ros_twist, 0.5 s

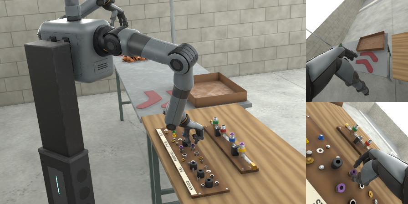R 343 -385 40, 0 -1 -100, 91 -42 0, 12, tips 17 27 124, 25 66 125, 6 44 75, -13 40 66. L 561 230 530, 0 0 -100, -100 0 0, 96, tips 17 13 122, 29 -106 123, 6 -107 125, -18 -107 121. Base. Camera -1036 -1279 841, 73 59 -34, 61 -79 -7

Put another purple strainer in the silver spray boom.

right_twist: {linear: {x: 0.000, y: 0.000, z: -0.010}, angular: {x: 0.00, y: 0.00, z: 0.00}}
right_gripper: {position: 0.004}
right_thumb: {thumb_x: 0.000, thumb_y: 0.006, thumb_z: -0.002}
right_index: {index_x: -0.001, index_y: -0.008, index_z: 0.000}
right_middle: {middle_x: 0.000, middle_y: 0.000, middle_z: 0.000}
right_ring: {ring_x: 0.000, ring_y: 0.000, ring_z: 0.000}
left_twist: {linear: {x: 0.000, y: 0.000, z: 0.000}, angular: {x: 0.00, y: 0.00, z: 0.00}}
left_gripper: {position: 0.096}
left_thumb: {thumb_x: 0.000, thumb_y: 0.000, thumb_z: 0.000}
left_index: {index_x: 0.000, index_y: 0.000, index_z: 0.000}
left_middle: {middle_x: 0.000, middle_y: 0.000, middle_z: 0.000}
left_ring: {ring_x: 0.000, ring_y: 0.000, ring_z: 0.000}
cmd_vel: {linear: {x: 0.000, y: 0.000}, angular: {z: 0.000}}
